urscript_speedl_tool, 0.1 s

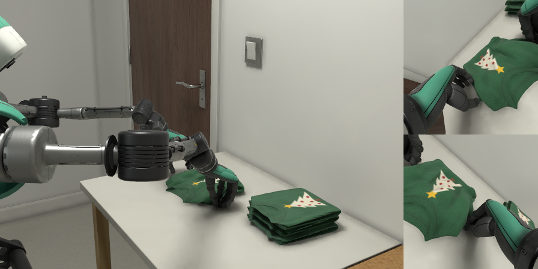R 49 577 1197, -2 100 5, 79 -2 61, 0, tips 16 39 125, 22 52 126, 3 49 125, -13 47 122, -28 49 109. L -62 553 1383, 6 100 -2, -94 5 -33, 42, tips 15 -19 125, 21 -76 125, 4 -75 126, -13 -75 122, -28 -77 110. Base. Camera 593, 0 30 95, 100 -1 0

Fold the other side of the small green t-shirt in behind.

speedl(in_tool([0.000, 0.000, 0.000, 0.00, 0.00, 0.00]), a=5) # right
rq_move(255) # right
set_thumb([0.000, 0.000, 0.000]) # right
set_index([0.000, 0.000, 0.000]) # right
set_middle([0.000, 0.000, 0.000]) # right
set_ring([0.000, 0.000, 0.000]) # right
set_little([0.000, 0.000, 0.000]) # right
speedl(in_tool([0.043, 0.027, -0.046, 0.10, -0.02, 0.04]), a=5) # left
rq_move(147) # left
set_thumb([0.000, 0.000, 0.000]) # left
set_index([0.000, 0.000, 0.000]) # left
set_middle([0.000, 0.000, 0.000]) # left
set_ring([0.000, 0.000, 0.000]) # left
set_little([0.000, 0.000, 0.000]) # left
set_base([0.000, 0.000, 0.00])
